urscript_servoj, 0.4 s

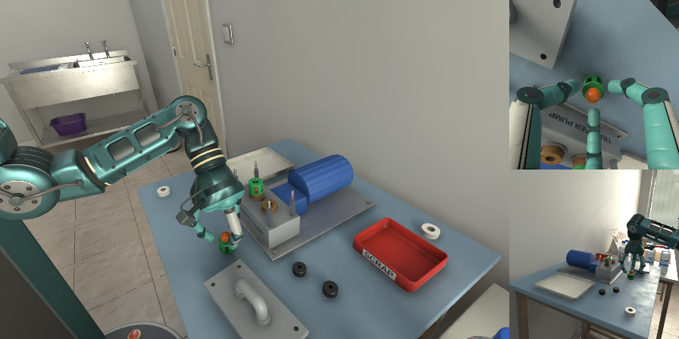R joints -48 10 96 -40 -98 -106, 379 223 45, 0 0 -100, -81 58 0, 44, tips 0 -31 152, 26 15 152, -27 15 153. Torso joints 781. Base. Camera 591 -112 435, -32 79 -52, 94 33 -6
servoj([-0.8303, 0.1817, 1.6719, -0.6999, -1.7067, -1.8432])
rq_move(178)
set_thumb([0.000, -0.031, 0.152])
set_index([0.026, 0.015, 0.152])
set_middle([-0.027, 0.015, 0.153])
set_torso([0.781])
set_base([0.000, 0.000, 0.0000])

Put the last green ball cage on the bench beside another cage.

servoj([-0.8447, 0.2388, 1.7537, -0.7208, -1.8211, -1.9252])
set_middle([-0.027, 0.016, 0.153])
